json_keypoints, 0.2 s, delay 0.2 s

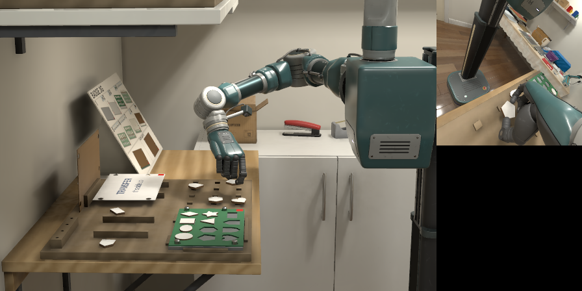R 372 -225 52, 0 -1 -100, -48 88 -1, 19, tips 17 22 107, 17 69 108, 6 44 63, -10 41 57, -22 41 52. Base. Camera 332 1579 571, 4 -97 -23, -100 -4 -1
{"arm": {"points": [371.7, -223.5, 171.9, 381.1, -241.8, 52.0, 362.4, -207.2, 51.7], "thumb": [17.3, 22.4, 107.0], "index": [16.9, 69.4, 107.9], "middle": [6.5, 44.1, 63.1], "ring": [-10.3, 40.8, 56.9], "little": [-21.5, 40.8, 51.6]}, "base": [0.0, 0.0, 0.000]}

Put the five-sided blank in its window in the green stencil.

{"arm": {"points": [388.6, -113.3, 173.3, 394.0, -125.0, 53.3, 383.5, -102.6, 53.2], "thumb": [17.1, 27.5, 105.0], "index": [18.1, 61.9, 105.1], "middle": [6.5, 44.6, 62.7], "ring": [-10.3, 41.8, 56.4], "little": [-21.5, 41.7, 50.8]}, "base": [0.1, 0.0, 0.000]}
